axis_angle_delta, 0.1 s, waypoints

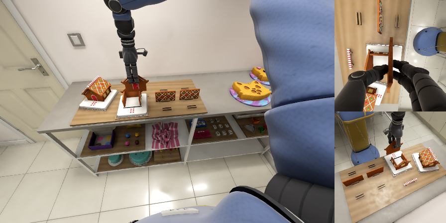R 781 -7 238, -2 3 -100, -99 14 2, 2, tips 0 -14 176, 15 10 178, -15 11 178. Base. Camera 135 -24 614, 68 -18 -71, -26 -97 0

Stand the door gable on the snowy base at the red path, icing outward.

position: -0.8 2.4 -1.8; rotation: -0.58 0.78 0.22 2.8; gripper: 0.0; thumb: 0.0 1.1 -0.5; index: 0.0 -1.0 -0.4; middle: 0.0 -0.8 -0.3
base: 0.0 0.0 0.0
